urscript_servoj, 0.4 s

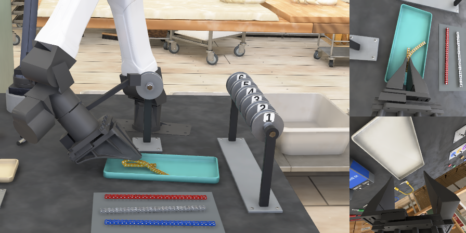R joints -16 0 107 59 69 -9, 350 -327 115, 31 29 -91, 3 95 31, 75. L joints 29 18 124 63 122 -47, 281 311 31, -5 64 -77, 99 11 3, 6. Camera 1287 473 489, -93 -8 -35, -11 99 4
servoj([-0.2830, 0.0074, 1.8639, 1.0344, 1.2019, -0.1595]) # right
rq_move(0) # right
servoj([0.5126, 0.3097, 2.1663, 1.0982, 2.1371, -0.8133]) # left
rq_move(234) # left

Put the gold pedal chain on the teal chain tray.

servoj([0.5146, 0.3097, 2.1671, 1.0972, 2.1371, -0.8115]) # left
rq_move(173) # left
